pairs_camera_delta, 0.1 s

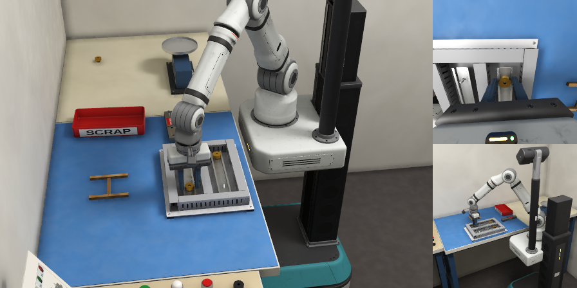R -76 112 1701, -1 82 58, -98 12 -18, 33. Base. Camera 1959, 0 -82 -57

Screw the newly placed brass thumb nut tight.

position x=+0 y=+0 z=+0 rotation rx=+0.0 ry=-22.5 rz=-15.8
